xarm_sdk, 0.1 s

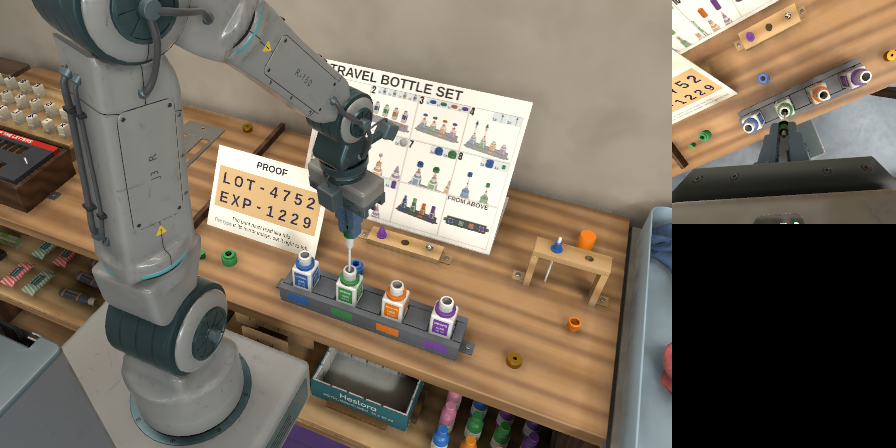R 366 -103 203, 11 -3 -99, -32 -95 0, 11. Base. Camera -251 -364 832, 66 31 -68, 42 -91 0
arm.set_servo_cartesian([365.8, -102.9, 202.8, -180.0, -6.4, -18.4])
arm.set_gripper_position(82)
base.move(0.0, 0.0, 0.0)

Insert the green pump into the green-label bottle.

arm.set_servo_cartesian([367.2, -104.4, 169.2, -179.7, -6.0, -18.5])
arm.set_gripper_position(60)
